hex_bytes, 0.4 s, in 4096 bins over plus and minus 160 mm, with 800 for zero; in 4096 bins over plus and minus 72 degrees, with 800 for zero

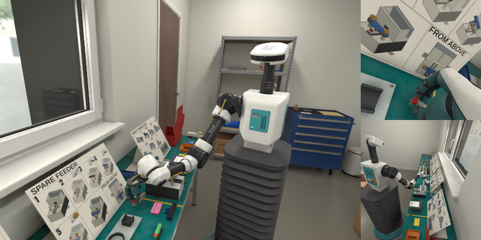R -186 620 784, 14 99 1, -86 12 50, 7, tips 15 34 124, 24 55 126, 6 56 125, -10 41 57, -22 41 52. Base. Camera 1424, 1 27 96, 100 -4 0

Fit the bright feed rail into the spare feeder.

7766957937D877E3BFFFF7F47CB81A80A82380F80281080F7F98217E77FC80C7F7800800800
